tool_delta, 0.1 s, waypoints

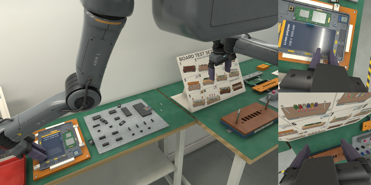R 393 413 881, 18 98 10, 89 -20 42, 94. L -420 560 522, 41 88 22, 47 0 -88, 25. Base. Camera 587, -3 49 87, 100 6 0

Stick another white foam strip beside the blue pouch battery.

R500500499500500501500 L503501495499499500497 B501500500
